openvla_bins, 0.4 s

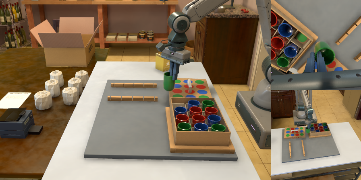R 157 -55 1160, -3 89 46, -68 -35 64, 5. Base. Camera 632, 0 -90 -43

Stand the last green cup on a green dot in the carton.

152 159 91 128 128 128 13 128 128 128
